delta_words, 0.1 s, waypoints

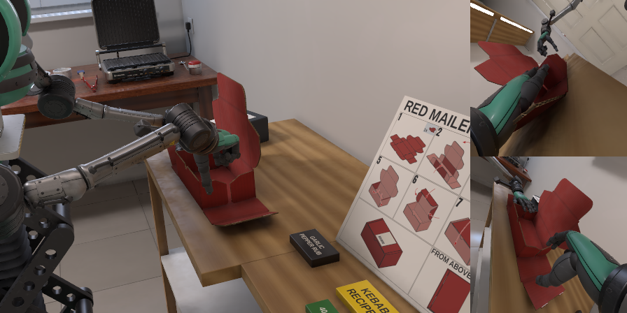R -73 434 1020, 5 96 28, 30 -28 91, 73, tips 15 3 125, 24 91 126, 6 91 125, -10 40 66, -21 39 59. L -141 553 1332, 37 75 -55, -25 65 72, 29, tips 56 -104 74, 27 -143 98, 4 -153 102, -16 -145 97, -40 -123 85. Base. Camera 543, -3 36 93, 100 8 0

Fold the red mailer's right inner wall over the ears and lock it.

R right 15 down 11 near 14 tipaway 4 ccw 9 tipright 1 close 1t500500500i500500500m500500500r500501500l500500500 L left 3 down 12 near 2 tipaway 2 cw 1 tipleft 1 close 4t500500501i506506506m501500500r499505505l500500501 B500500500
